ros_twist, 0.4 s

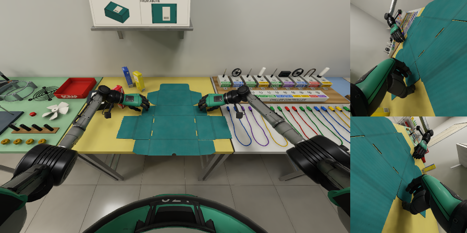R 581 -179 870, 34 20 -92, 0 98 21, 30, tips 15 25 124, 21 70 125, 4 70 125, -12 70 122, -27 72 109. L 581 191 870, 33 -21 -92, 0 98 -22, 30, tips 15 -25 124, 21 -70 125, 4 -70 125, -12 -70 122, -28 -72 109. Base. Head 0 48. Camera 96 0 1392, 64 0 -77, 0 -100 0

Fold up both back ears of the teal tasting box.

right_twist: {linear: {x: -0.003, y: 0.026, z: -0.001}, angular: {x: 0.00, y: 0.00, z: 0.01}}
right_gripper: {position: 0.030}
right_thumb: {thumb_x: 0.000, thumb_y: 0.000, thumb_z: 0.000}
right_index: {index_x: 0.000, index_y: 0.000, index_z: 0.000}
right_middle: {middle_x: 0.000, middle_y: 0.000, middle_z: 0.000}
right_ring: {ring_x: 0.000, ring_y: 0.000, ring_z: 0.000}
right_little: {little_x: 0.000, little_y: 0.000, little_z: 0.000}
left_twist: {linear: {x: -0.001, y: -0.025, z: -0.006}, angular: {x: 0.00, y: 0.00, z: 0.00}}
left_gripper: {position: 0.030}
left_thumb: {thumb_x: 0.000, thumb_y: 0.000, thumb_z: 0.000}
left_index: {index_x: 0.000, index_y: 0.000, index_z: 0.000}
left_middle: {middle_x: 0.000, middle_y: 0.000, middle_z: 0.000}
left_ring: {ring_x: 0.000, ring_y: 0.000, ring_z: 0.000}
left_little: {little_x: 0.000, little_y: 0.000, little_z: 0.000}
cmd_vel: {linear: {x: 0.000, y: 0.000}, angular: {z: 0.000}}
head: {pan: 0.00, tilt: 0.00}
